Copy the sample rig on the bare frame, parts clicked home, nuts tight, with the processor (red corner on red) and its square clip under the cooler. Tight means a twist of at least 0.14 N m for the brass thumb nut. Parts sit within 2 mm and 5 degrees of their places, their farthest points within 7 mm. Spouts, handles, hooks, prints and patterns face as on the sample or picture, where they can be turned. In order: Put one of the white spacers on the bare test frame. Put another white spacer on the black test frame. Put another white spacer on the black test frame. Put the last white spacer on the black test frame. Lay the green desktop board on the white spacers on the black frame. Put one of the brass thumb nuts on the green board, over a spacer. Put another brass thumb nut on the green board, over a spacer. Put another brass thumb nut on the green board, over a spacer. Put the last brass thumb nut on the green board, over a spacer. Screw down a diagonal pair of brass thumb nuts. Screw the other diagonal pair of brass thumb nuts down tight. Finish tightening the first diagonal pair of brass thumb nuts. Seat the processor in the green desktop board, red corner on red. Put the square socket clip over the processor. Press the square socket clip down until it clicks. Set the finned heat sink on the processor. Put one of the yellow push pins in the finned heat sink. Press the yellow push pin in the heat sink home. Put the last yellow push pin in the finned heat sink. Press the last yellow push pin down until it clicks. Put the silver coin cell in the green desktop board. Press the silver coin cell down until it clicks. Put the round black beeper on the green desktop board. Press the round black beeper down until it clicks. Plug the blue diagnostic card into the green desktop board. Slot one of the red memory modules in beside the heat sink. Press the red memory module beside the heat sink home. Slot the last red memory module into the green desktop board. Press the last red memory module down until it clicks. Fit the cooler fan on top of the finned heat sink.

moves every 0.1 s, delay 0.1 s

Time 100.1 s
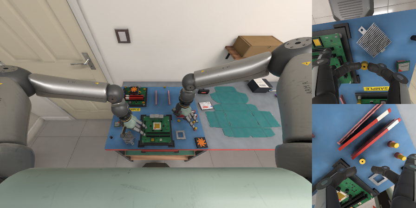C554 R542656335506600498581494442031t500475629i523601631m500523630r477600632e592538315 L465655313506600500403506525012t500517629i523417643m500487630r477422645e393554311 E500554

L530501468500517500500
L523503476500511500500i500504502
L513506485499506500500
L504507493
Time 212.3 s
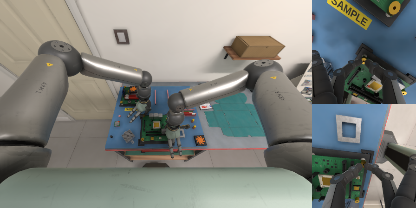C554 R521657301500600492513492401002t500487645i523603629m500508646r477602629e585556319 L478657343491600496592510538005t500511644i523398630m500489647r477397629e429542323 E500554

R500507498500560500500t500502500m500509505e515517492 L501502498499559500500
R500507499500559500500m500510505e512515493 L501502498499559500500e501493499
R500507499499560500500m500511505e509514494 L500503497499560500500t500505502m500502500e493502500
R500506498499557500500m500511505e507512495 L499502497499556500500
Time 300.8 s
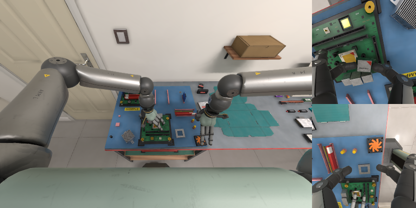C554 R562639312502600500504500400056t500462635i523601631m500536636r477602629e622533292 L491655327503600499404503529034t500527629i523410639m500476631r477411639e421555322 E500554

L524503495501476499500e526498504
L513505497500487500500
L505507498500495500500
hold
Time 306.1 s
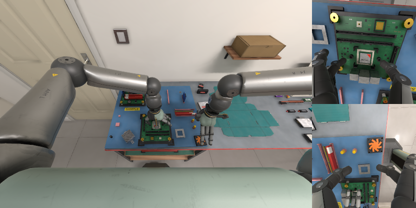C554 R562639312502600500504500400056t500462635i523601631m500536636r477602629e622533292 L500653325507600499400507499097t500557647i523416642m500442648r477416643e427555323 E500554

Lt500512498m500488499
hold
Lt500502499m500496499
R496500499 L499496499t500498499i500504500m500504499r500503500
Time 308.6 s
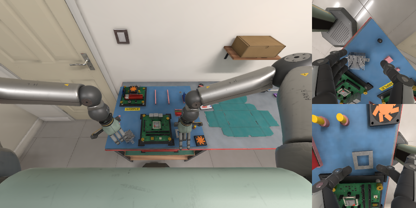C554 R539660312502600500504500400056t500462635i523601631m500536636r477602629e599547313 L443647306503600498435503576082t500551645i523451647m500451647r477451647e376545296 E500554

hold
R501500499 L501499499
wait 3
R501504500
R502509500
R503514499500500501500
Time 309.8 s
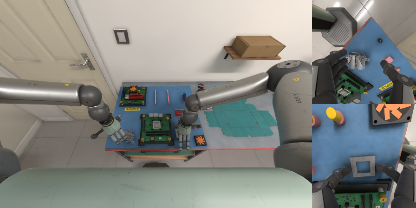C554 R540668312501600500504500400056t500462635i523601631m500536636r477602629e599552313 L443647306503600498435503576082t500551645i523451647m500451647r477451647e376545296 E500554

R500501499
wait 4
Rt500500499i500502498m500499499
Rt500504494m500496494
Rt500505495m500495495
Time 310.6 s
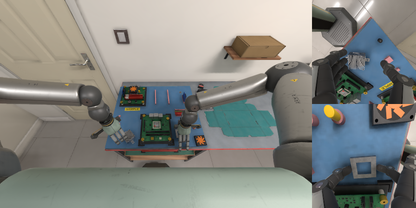C554 R540668312501600500504500400055t500463634i523601631m500536636r477602629e599553313 L443647306503600498435503576082t500551645i523451647m500451647r477451647e376545296 E500554

Rt500503498m500499500
Rt500501502i500501499m500497502r500498502
Ri500498502m500496502r500496504
Rt500501502i500496503m500494499r500494505
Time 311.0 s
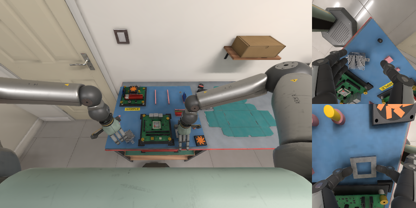C554 R540668312501600500504500400051t500465631i523600632m500534634r477602630e599553313 L443647306503600498435503576082t500551645i523451647m500451647r477451647e376545296 E500554

R501496499t500502500i500496503r500494505 L500498499
R501491499i500497503m500496498r500494505 L500497499
R501485499i500495503m500497498r500494505
R500481499t500502499r500494504 L501500499
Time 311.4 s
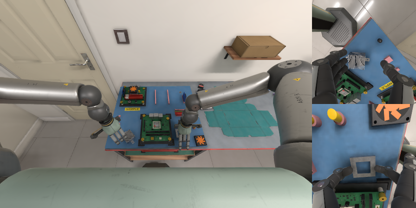C554 R541666312501600500504500400048t500465632i523596635m500531633r477595635e599552312 L443646306503600498435504576082t500551645i523451647m500451647r477451647e376545296 E500554

R498479500i500499501r500498501 L501501499
R497479501t500502499e497483501
R492483502500494500500r500498501e491484504 L500500499
R485487504500485500500t500503499r500496503e485490507
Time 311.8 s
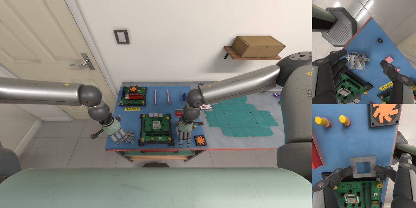C554 R539657313501600501505500400048t500465632i523592638m500531633r477592638e600545312 L443647306503600498435503576082t500551645i523451647m500451647r477451647e376545296 E500554

R477491506500474500500
R471495509500464500500
R468498510500460500500r500499500
R466499511500458500500r500501499
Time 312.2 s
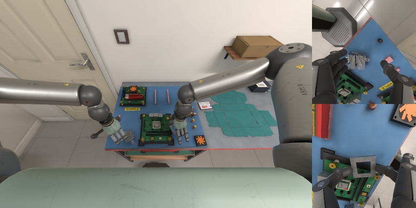C554 R529654316501600500546500411048t500465632i523594637m500532633r477588640e591542316 L443647306503600498435503576082t500551645i523451647m500451647r477451647e376545296 E500554

R465499511500458500500e461493511
R465499510500458500500r500499500e460492509
R467499510500458500500e461493506
R468500509500459500500
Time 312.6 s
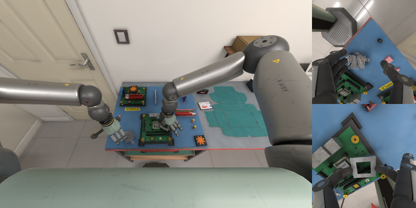C554 R514654321501600500590499456048t500465632i523594637m500532633r477588640e575539321 L443647306503600498435503576082t500551645i523451647m500451647r477451647e376545296 E500554

R473501508500468500500
R477502507500477501500
R486505504500486501500
R495507501
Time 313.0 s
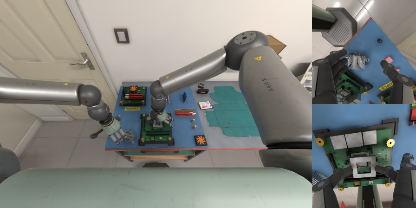C554 R503654326501600500600499498048t500465632i523594637m500532633r477586640e561537322 L443646306503600498435504576082t500551645i523451647m500451647r477451647e376545296 E500554

R499506499
hold
hold
R501499499
hold
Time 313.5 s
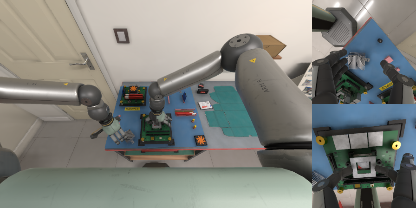C554 R502657326501600500600499500048t500465632i523594637m500532633r477586640e559539323 L443646306503600498435504576082t500551645i523451647m500451647r477451647e376545296 E500554

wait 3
R502499499
hold
hold
R500502500
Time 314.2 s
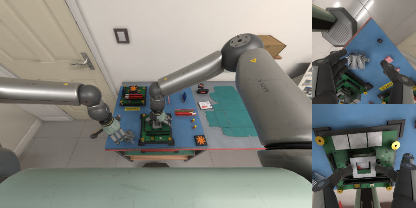C554 R502656326501600500600499500048t500465632i523594637m500532633r477586640e559539323 L443646306503600498435504576082t500551645i523451647m500451647r477451647e376545296 E500554

R500504501
R501506501
R501507499
R501507499
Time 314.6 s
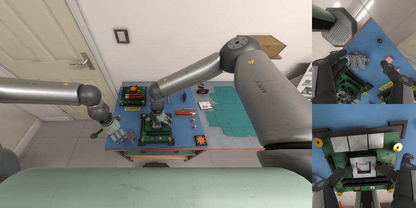C554 R502659326501600500600499500048t500465632i523594637m500532633r477586640e559540323 L443646306503600498435504576082t500551645i523451647m500451647r477451647e376545296 E500554

R501505499
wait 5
Rt500501499m500498499
Rt500501500m500500501
Rt500499501m500501501
R501500499t500499502m500502502
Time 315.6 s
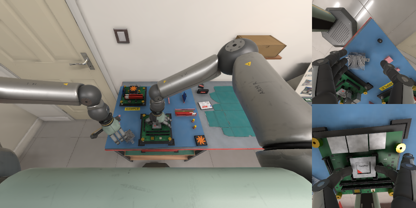C554 R502661326501600501600499500049t500465631i523594637m500531632r477586640e558542323 L443646306503600498435504576082t500551645i523451647m500451647r477451647e376545296 E500554

Rm500502502
Rt500498503m500502503
Rm500502504
Rm500503503
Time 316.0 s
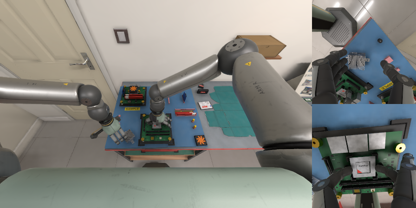C554 R502660326501600501600499500050t500465633i523594637m500533634r477586640e558542323 L443646306503600498435503576082t500551645i523451647m500451647r477451647e376545296 E500554

Rt500497502m500504503
hold
R501500499t500497501m500505503
R501498499t500497500
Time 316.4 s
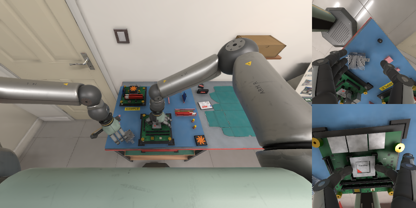C554 R502660327501600501600499500050t500465634i523594637m500532636r477586640e558542323 L443646306503600498435503576082t500551645i523451647m500451647r477451647e376545296 E500554

R501495499t500498499m500505502
R501492499t500499500m500505501
R501492499t500500501m500503500r500501499
Ri500504496m500500499r500508495
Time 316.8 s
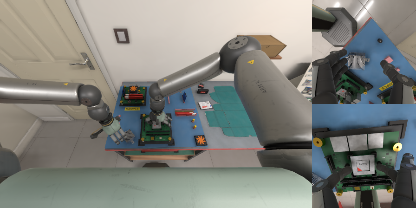C554 R502658326501600501600499500057t500462635i523594637m500537638r477586640e559540323 L443646306503600498435504576082t500551645i523451647m500451647r477451647e376545296 E500554

R500499499500499500500i500505496m500499498r500510493
Ri500507494r500510494
Rt500500499i500507494r500508494
Ri500504497r500507495
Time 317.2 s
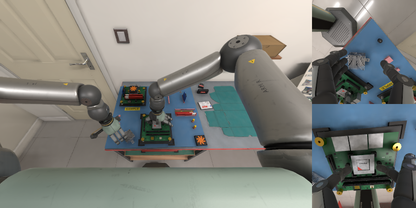C554 R502657326501600500600499501056t500462636i523597634m500536637r477597634e559540323 L443646306503600498435504576082t500551645i523451647m500451647r477451647e376545296 E500554

Ri500504496
Ri500504496r500504496
Ri500503497
Rt500503496m500496496r500502498
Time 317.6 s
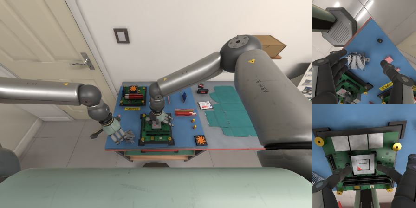C554 R502657326501600500600499501056t500463635i523601630m500536636r477601631e559540323 L443646306503600498435504576082t500551645i523451647m500451647r477451647e376545296 E500554

Rt500504494m500495494
Rt500504495m500495495
Rm500496497
Rm500496499
Rt500501500m500496500
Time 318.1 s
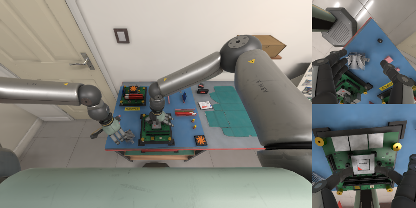C554 R502657326501600500600499501046t500467629i523602629m500531631r477600631e559540323 L443646306503600498435504576082t500551645i523451647m500451647r477451647e376545296 E500554

Rt500502500
Rt500503500
Rt500503500
Rt500503500m500498499r500502498
R501501499t500505499i500497503m500494498r500500499
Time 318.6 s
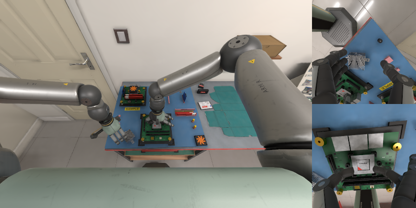C554 R502657326501600500600499501040t500469628i523602629m500527631r477600631e559540323 L443646306503600498435504576082t500551645i523451647m500451647r477451647e376545296 E500554

R501503499t500501500i500501500m500499499r500502498
R502506498t500501501m500501501r500504496
R502508498t500500501m500503501r500504496
R501509499
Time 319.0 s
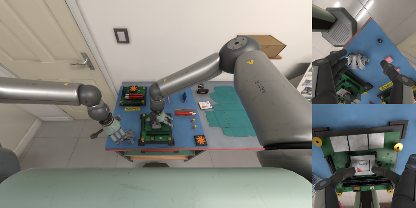C554 R502659326501600500600499501035t500472628i523602630m500525630r477599633e559541323 L443646306503600498435504576082t500551645i523451647m500451647r477451647e376545296 E500554

R501508500r500504496
R501508499r500504496
R501511499r500504496
R502513499
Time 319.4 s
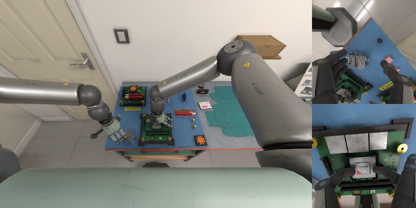C554 R502662327501600501600499501037t500472628i523601630m500527629r477598633e558543323 L443646306503600498435503576082t500551645i523451647m500451647r477451647e376545296 E500554

R502515499
R503516499t500504501i500499500m500492500r500503498
Rt500509500i500497503m500484497r500500499
Rt500514497i500495504m500476492r500497502
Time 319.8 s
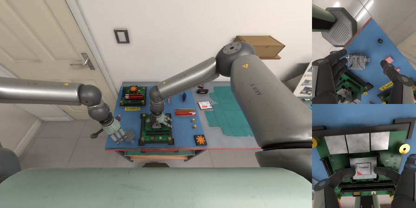C554 R501663327500600501600500501038t500473625i523601631m500529627r477598633e558544324 L443646306503600498435503576082t500551645i523451647m500451647r477451647e376545297 E500554

Rt500515497i500494505m500477491r500494505
R504513499t500511500i500494505m500483496r500494505
R502509499t500506501i500496503m500487498r500496503
R501502499t500496505i500502498m500498503r500502498
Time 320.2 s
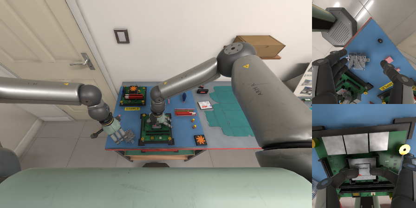C554 R502663327499600501600501501020t500481622i523594636m500519624r477595636e559544324 L443646306503600498435503576082t500551645i523451647m500451647r477451647e376545297 E500554

R498494499t500485508i500505496m500514508r500507494
R499488499t500482508i500512490m500521509r500510492
R501484498t500481507i500512490m500519506
R502483497t500490503m500510502 L502498498500500500500
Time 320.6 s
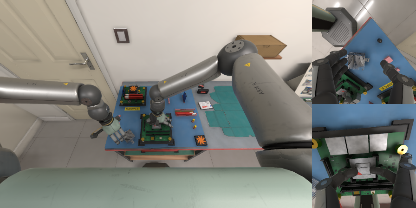C554 R502661326501600500600499501032t500475628i523594636m500524630r477598633e559542323 L443646306503600498435504576082t500551645i523451647m500451647r477451647e376545295 E500554

R502487498t500495501i500504496m500504500e498489499
Rt500499500i500502498
R500499500i500502498
Ri500503498
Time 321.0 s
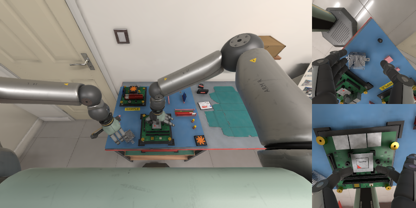C554 R502657326501600501600499501051t500465630i523600632m500533632r477603629e559539323 L443647306503600498435504576082t500551645i523451647m500451647r477451647e376545296 E500554

Ri500504496
Ri500502498
hold
hold
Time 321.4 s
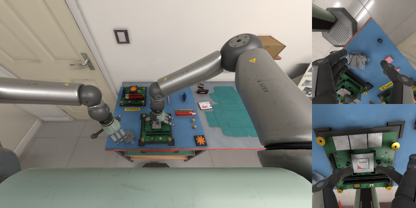C554 R502657326501600500600499501051t500465631i523602629m500533632r477603629e559539323 L443647306503600497435504576082t500551645i523451647m500451647r477451647e376545296 E500554

R501494499t500504498m500496499 L505500499
R503488499501501500500t500507498m500492499 L510501500
R514485499502502500500t500510499m500489499 L518502500500499500500
R528487498503503500500t500510499m500489499 L525503501
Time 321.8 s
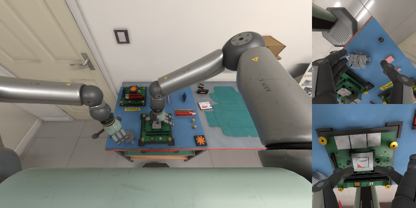C554 R502654326501600501600499500045t500467630i523603629m500531631r477603629e560537322 L445647306503600497435504576082t500551645i523451647m500451647r477451647e378545298 E500554

R545492498505505500500m500494500 L524506501501499501500
R558497497507507500500m500495500 L519509500
R563499496508507500500t500502500e558503487 L511509499
R563499495508508500500e566510481 L504507499
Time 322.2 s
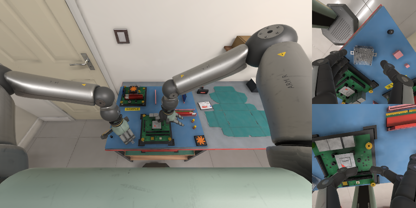C554 R519651325502600508600499493027t500476629i523603629m500521631r477603629e576533320 L454650306502600498434503575082t500551645i523451647m500451647r477451647e386548306 E500554

R562500495507508499500t500502500e567517475 L500503499
R561500496507507499500t500502499i500498501m500494498r500499501e565520468
R555500497507507499500t500500499i500501500m500500499r500500499e557518465 Le499497501
R550500497507507498500t500501500m500501500e551521463
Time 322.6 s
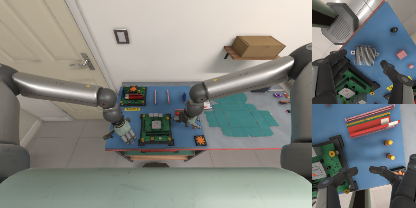C554 R546651324503598519598500482023t500478629i523602630m500518631r477603629e604539309 L455652306502600498434503575082t500551645i523451647m500451647r477451647e387549306 E500554

R540500497505505498500e538517468
R531501497504503499500r500504497e527508474
R519502499502502499500r500504496
R509501500
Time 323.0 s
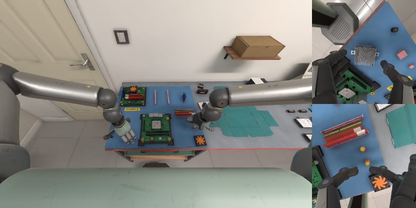C554 R564651323507596526597500475022t500479629i523603629m500519630r477600632e622545294 L455652306502600498434503575082t500551645i523451647m500451647r477451647e387548307 E500554

Rr500501499 L499500499
R501500499
hold
hold
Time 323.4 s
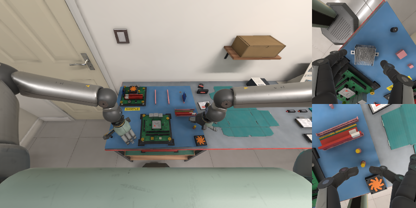C554 R567652323507596526597500474022t500479629i523603629m500519630r477603629e624545292 L455652307502600498434503575082t500551645i523451647m500451647r477451647e387548307 E500554

hold
hold
R498499499
L499500499
R498500499
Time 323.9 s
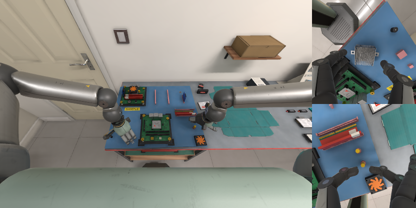C554 R566652323507596526597500474022t500479629i523603629m500519630r477603629e624545292 L455652307502600498434503575082t500551645i523451647m500451647r477451647e387548307 E500554

hold
hold
hold
L500505499500499499500
L499512499
